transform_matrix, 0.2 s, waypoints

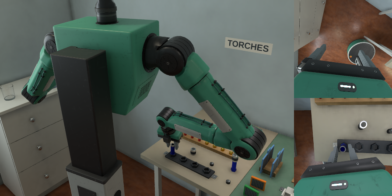R 274 -159 850, 33 -1 -95, -5 -100 -1, 34. L 453 479 993, 0 0 -100, 0 -100 0, 110. Base. Camera -763 -580 1661, 79 42 -44, 45 -89 -4
right matrix: 0.944 -0.050 0.325 0.274 -0.050 -0.999 -0.008 -0.159 0.325 -0.008 -0.946 0.850; gripper: 0.034
left matrix: 1.000 0.000 -0.002 0.453 0.000 -1.000 -0.002 0.479 -0.002 0.002 -1.000 0.993; gripper: 0.110
base: 0.000 0.000 0.000

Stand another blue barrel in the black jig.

right matrix: 0.944 -0.050 0.325 0.298 -0.050 -0.999 -0.008 -0.172 0.325 -0.009 -0.946 0.876; gripper: 0.033
left matrix: 1.000 0.000 -0.001 0.453 0.000 -1.000 -0.001 0.480 -0.001 0.001 -1.000 0.993
